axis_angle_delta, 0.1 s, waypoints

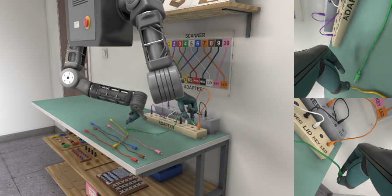R 320 -234 121, -1 -42 -91, 100 0 -1, 1, tips 15 36 124, 16 58 126, 7 45 65, -10 42 58. L 210 107 47, -26 65 -71, -93 -36 0, 12, tips 15 -28 124, 15 -66 125, 6 -44 74, -10 -41 66. Base. Camera -510 -971 444, 60 77 -20, 79 -61 0

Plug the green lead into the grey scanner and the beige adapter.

right position: 0.0 -0.1 0.1; gripper: 0.0; thumb: 0.1 0.7 -0.2; index: 0.1 -0.7 -0.2; middle: 0.0 0.0 0.0; ring: 0.0 0.0 -0.1
left position: 0.2 -0.1 -3.8; rotation: -0.79 -0.34 0.51 4.5; gripper: 1.3; thumb: 0.0 0.0 0.0; index: 0.0 0.0 0.0; middle: 0.0 0.0 0.0; ring: 0.0 0.0 0.0
base: 0.0 0.0 0.0
